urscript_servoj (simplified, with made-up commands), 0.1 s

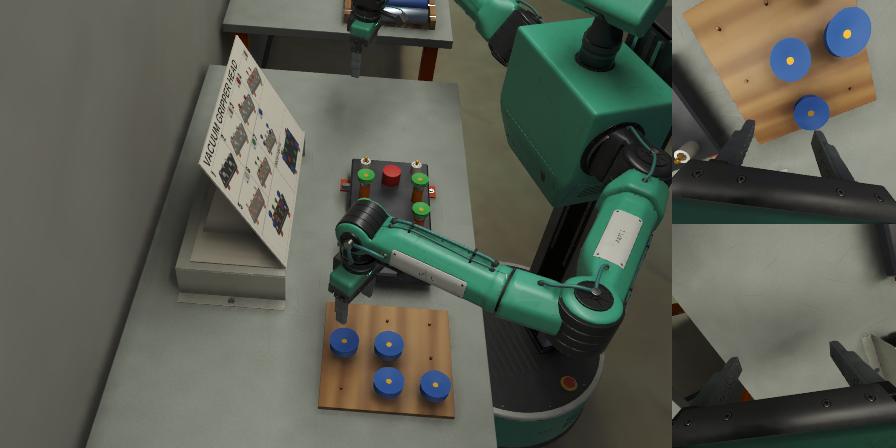R joints 124 83 -108 128 -77 100 -97, 402 -401 170, 0 0 -100, 61 79 0, 110. L joints 95 46 -93 92 94 -91 -8, 633 272 103, -1 0 -100, 81 59 -1, 70. Torso joints 578. Base. Camera 945 1016 1151, -23 -65 -72, -96 28 5
right: servoj([2.1627, 1.4505, -1.8794, 2.2318, -1.3446, 1.7504, -1.6990])
right: rq_move(1)
left: servoj([1.6656, 0.8075, -1.6173, 1.6124, 1.6400, -1.5949, -0.1348])
left: rq_move(92)
set_torso([0.578])
set_base([0.000, 0.000, 0.0000])

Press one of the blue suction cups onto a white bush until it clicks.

right: rq_move(0)
left: servoj([1.6358, 0.8122, -1.6207, 1.5297, 1.6122, -1.5733, -0.2211])
set_base([0.000, 0.000, -0.0003])
